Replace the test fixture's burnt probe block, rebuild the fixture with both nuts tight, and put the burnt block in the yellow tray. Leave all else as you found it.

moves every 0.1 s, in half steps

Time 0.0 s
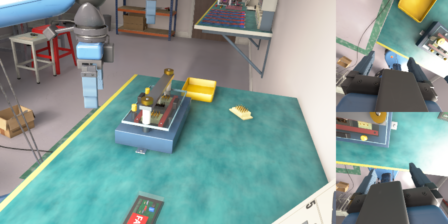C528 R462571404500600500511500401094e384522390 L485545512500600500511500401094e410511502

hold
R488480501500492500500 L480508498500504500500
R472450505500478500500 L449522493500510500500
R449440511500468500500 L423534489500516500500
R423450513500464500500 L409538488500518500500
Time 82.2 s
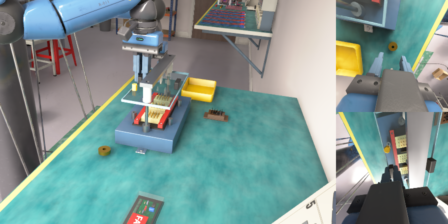C528 R486572438500600500598500478011e420528396 L490591490500600500402500522048e411523502

R500506500
hold
hold
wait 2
R500500500
R500506500
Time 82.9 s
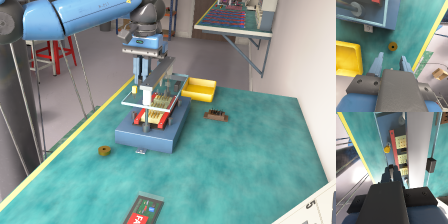C528 R486574438500600500598500478011e419528396 L490591490500600500402500522048e411523502

R500508500
R500506500
R500502500
hold
hold
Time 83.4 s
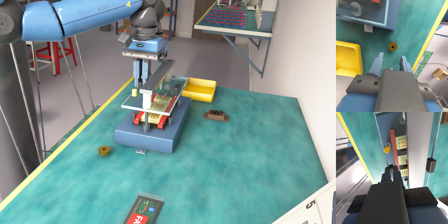C528 R486576438500600500598500478011e419528396 L490591490500600500402500522048e411523502

R500508500
R498520501
R498524501
R500524500
R500524500
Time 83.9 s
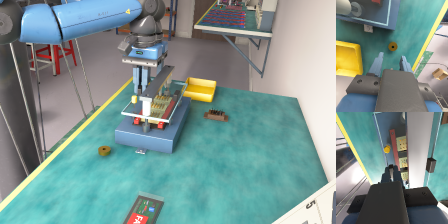C528 R486581438500600500598500478011e419528395 L490591490500600500402500522048e411523502

R500522500
R500518500
R500516500
hold
hold
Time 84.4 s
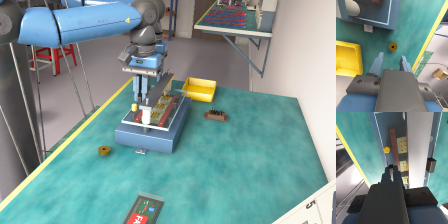C528 R486587438500600500598500478012e419528395 L490591490500600500402500522048e411523502

hold
R500502500500500500518
hold
hold
hold
hold
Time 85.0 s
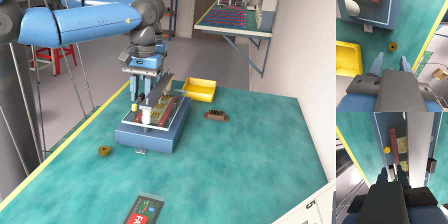C528 R486587438500600500598500478029e419528395 L490591490500600500402500522048e411523502

hold
R498494496
R493466490
R484442476 L500500500500494500500
R470448452 L500502496500460500500
R456468428 L498504492500426500500
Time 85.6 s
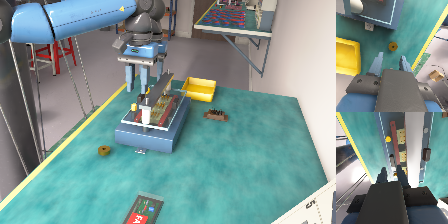C528 R484579435500600500598500478029e414528392 L490591490500600500401500516048e411523502

R452490414 L497504488500410500500
R454508409 L497504488500406500500
R460524408 L497506490500406500500
R470534410500500500519 L497508490500408500500
R476546414 L498508492498408501500
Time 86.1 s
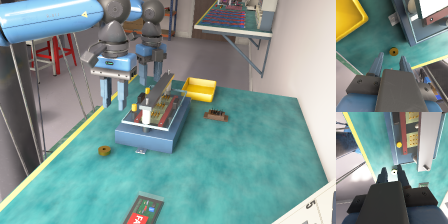C528 R472581408500600501598500478029e395526387 L489593486500600501429500430048e412523504

R482556420 L499508494498406501500
R487564440 L499510494500406500500
R492562464 L499510494500414500500
R496540482 L499506498500446500500
L500502500500480500500
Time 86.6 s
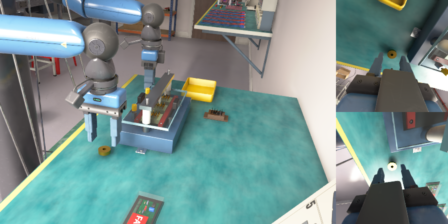C528 R469595395500600501598500478048e390525392 L489595485500600500497500400048e413523505

hold
hold
hold
hold
R500520500 L500518500
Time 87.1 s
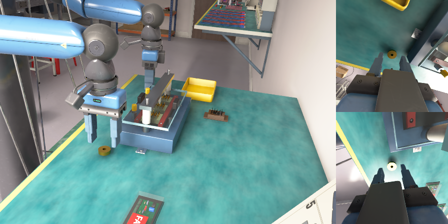C528 R469596394500600501598500478048e390525392 L489596485500600500498500400048e413523505

R500538500 L500536500
R498536501 L500536500
R500524500 L500524500
R500512500 L500512500
hold
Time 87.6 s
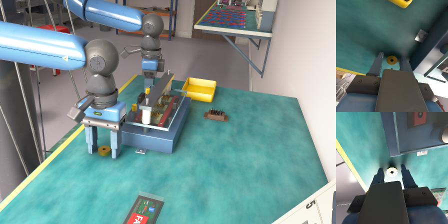C528 R469603394500600501598500478048e391525392 L489603485500600500498500400048e414524504

L497500499
R500500500
R500500500500500500460 L500500500500500500460
R501500502500500500460 L500500500500500500460
R501500502500500500460 L500500500500500500460
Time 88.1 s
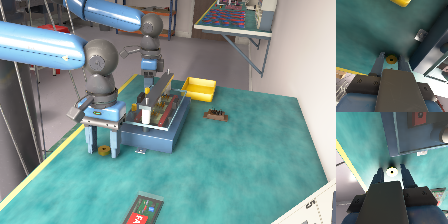C528 R469603395500600501598500478048e391525392 L489603485500600500498500400041e414524504

R500500500 L500498500500500500460
hold
R500498500500500500464
L500500500
R500500500
R500498500500498500500 L500496500500498500500
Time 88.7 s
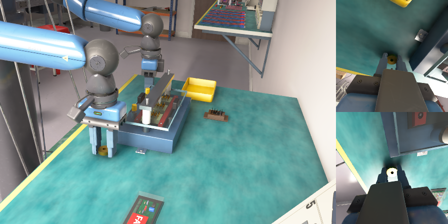C528 R469603395500600501598500478029e391525392 L489603485500600500498500400027e414524504

R500482500500488500500 L500482500500482500500
R500464500500472500500 L500464500500460500500
R503440501498448501500 L502444499499432498500
R506420504498426501500 L503430496500410500500
R512412507500414500500 L505426491500402500500
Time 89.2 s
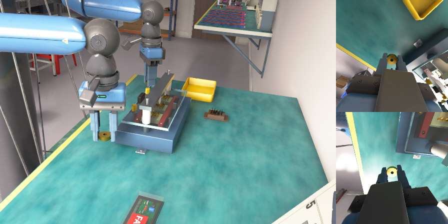C528 R470590395500600500599500516029e390525392 L489591485500600500545500411027e412523505

R521412512500408500500 L509428487500400500500
R536416520501406502500 L513430481498398501500
R551428529499406503500 L518434473498398501500
R566450537498408501500 L527446465500398500500
R575470541500408500500 L534456455501398502500
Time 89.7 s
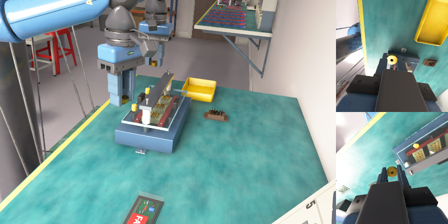C528 R481570402500600499550501586029e403528391 L493573478501600500599499486027e419525506

R569488538501420502500 L538468446498398501500
R554500530501438502500 L540482441498400501500
R530502517502464499500 L538494444500406500500
L530500452500418500500
L516500473499448498500
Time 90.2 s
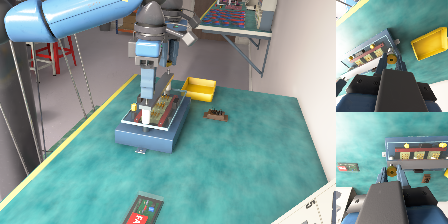C528 R493569408500600500505500600029e416528393 L504569464499600501573500568027e435528501

hold
L500500500
hold
hold
R500502500 L502502499
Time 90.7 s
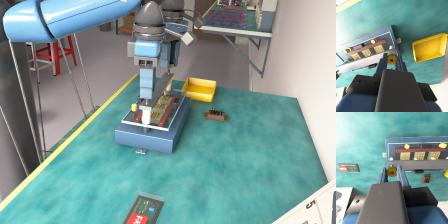C528 R492569408500600500506500600029e416528393 L504569463500600500568500574027e436528500

R500504500500498500500 L502504499
R499508498 L502506499
R497510499 L500510500
R498512501 L498512501
R501512502 L498512501
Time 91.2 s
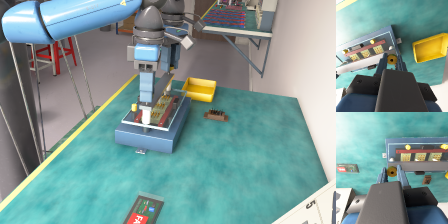C528 R492571408500600500505500600029e415528393 L504571463500600500568500574027e436528500

R500512500 L500512500
R500510500 L500510500
R500506500 L500506500
L500502500
hold
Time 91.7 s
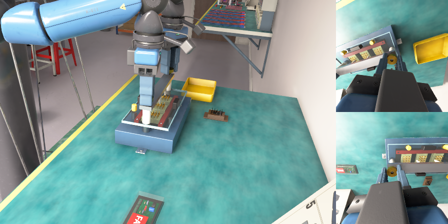C528 R492573408500600500505500600029e415528393 L504573463500600500568500574027e435528500

hold
R500502500500546500500 L500502500500546500500
R500502500500592500500 L500502500500592500500
R500502500500610500500 L500502500500608500500
R500502500500610500500 L500502500500610500500
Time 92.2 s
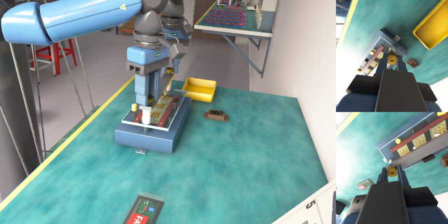C528 R492573408500600500556500583029e415528393 L504573463500600500596500528027e435528500

R500502500500610500500 L500502500500610500500
R500502500500612500500 L501502502500610500500
R500502500500610500500 L501502502500610500500
R500502500499610498500 L503502501502612499500
R500502500499610498500 L503502501500612500500
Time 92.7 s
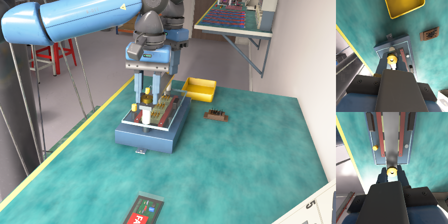C528 R492573408500600500600500495029e415528393 L504573463500600500573500432027e435528500

R500502500500612500500 L503502501500610500500
R500502500500612500500 L503502501502610499500
R500502500500610500500 L502502499499610498500
R500502500502610499500 L502502499499612498500
R500502500501612497500 L502502499500612500500
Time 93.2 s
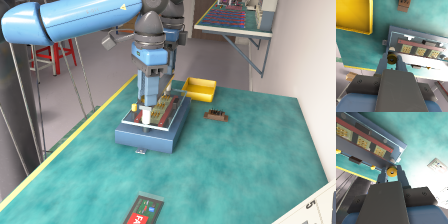C528 R492573408500600500537500407029e415528393 L504573463500600500469500405027e435528501

R500502500500610500500 L502502499500610500500
R500502500500610500500 L502502499499610498500
R500502500500610500500 L502500499499610498500
R500502500500610500500 L502500499500610500500
R500502500500612500500 L502500499500610500500
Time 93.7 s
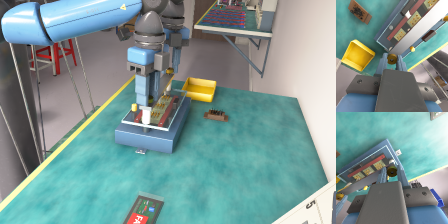C528 R492573408500600500439500421029e415528393 L504573463499600500402500478027e435528500

R500502500502612499500 L502500499499610498500
R500502500501610497500 L501500497499610498500
R500500500499610498500 L501500497499610498500
R500500500502610499500 L501500497499610498500
R500500500502610499500 L501500497499610498500
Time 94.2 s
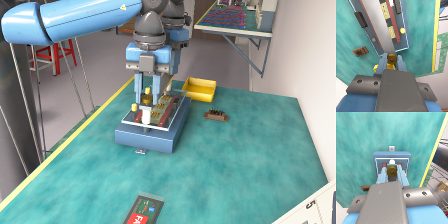C528 R492573408500600500401500513029e415528393 L504573463500600500432500573027e435528500

R500500500499610498500 L501500497500610500500
R500500500499608498500 L499500498500608500500
R500500500499608498500 L500500500499608498500
R500500500499600498513 L500500500500600500515
R500500500499564498500 L500500500500564500500
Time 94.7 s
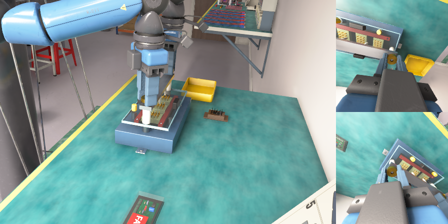C528 R492573408499600500454500589029e415528393 L504573463500600500521500598027e435528500

R500500500499524498500
L500500500500504500500
hold
hold
R500500500
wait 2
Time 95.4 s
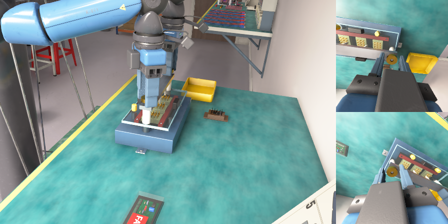C528 R492574408500600500458500591042e415528393 L505573463500600500526500597042e435528500

R500500500500454500500 L500500500500454500500
R500500500500408500500 L500500500500408500500
R500500500500392500500 L500500500499392498500
R500498500499392503500 L500500500499390498500
R500498500499392503500 L500500500500390500500
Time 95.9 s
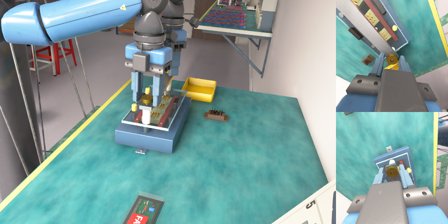C528 R492573408500600500404500528042e415528393 L505573463501600500444500583042e435528501

R500500500500390500500 L500500500500392500500
R500500500500390500500 L500498500500392500500
R500500500500390500500 L498498501498390501500
R500498500500390500500 L500500500498390501500
R500500500500392500500 L500500500500390500500
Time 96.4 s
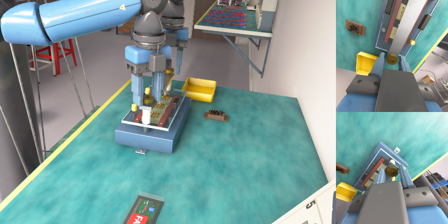C528 R492573408501600500427500431042e415528393 L505573463500600500400500494042e435528501

R500500500498392501500 L500500500500392500500
R500500500498390501500 L500500500500392500500
R500498500499390503500 L500500500500390500500
R500498500501392502500 L500498500500390500500
R500500500500392500500 L500498500500392500500
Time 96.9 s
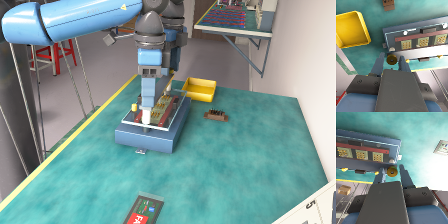C528 R492573408500600500522500402042e415528393 L505573463500600501454501411042e435528500

R498500501500390500500 L500500500498392501500
R498500501500390500500 L498500501498390501500
R500500500500392500500 L498500501500390500500
R500498500498392501500 L499500498500392500500
R500498500498390501500 L499500498500392500500
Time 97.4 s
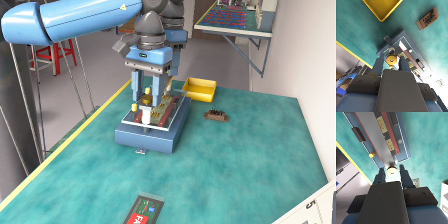C528 R492573408500600500595500469042e415528393 L504573463500600500553500415042e435528500

R500500500500390500500 L500498500500390500500
R500500500500390500500 L500498500500390500500
R500500500500390500500 L500500500500390500500
R500498500500390500500 L500500500500390500500
R500498500500392500500 L500500500500392500500
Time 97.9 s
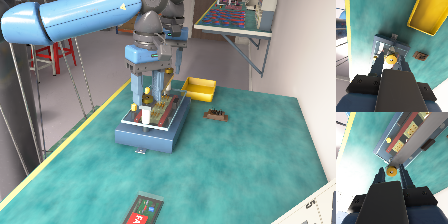C528 R492573408500600500575500566042e415528393 L504573463500600500600500503042e435528500

R500500500498392501500 L500500500500392500500
R500500500498392501500 L500500500500392500500
R500500500500400500460 L500498500499400498460
R500500500500438500460 L500498500499436498460
R499500498500476500460 L500500500500476500460
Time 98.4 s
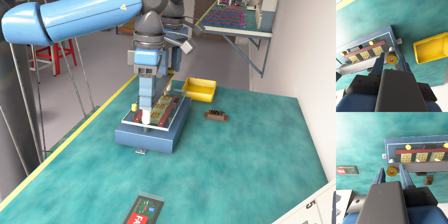C528 R492573408500600500506500600038e415528393 L505573463500600500568500573036e435528501

hold
R500498500500500500469 L500500500500500500470
hold
hold
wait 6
R500498500500546500500 L500500500500546500500
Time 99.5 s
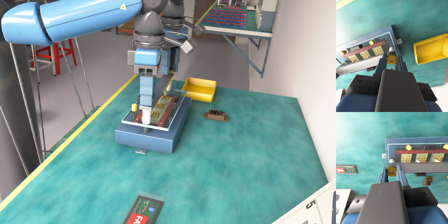C528 R492573408500600500509500600027e415528393 L504573463500600500571500571029e435528500

R500498500500592500500 L500500500500592500500
R500498500500608500500 L500500500500608500500
R500498500500608500500 L500500500500610500500
R500498500500610500500 L501500502500610500500
R500498500499610498500 L501500502500608500500
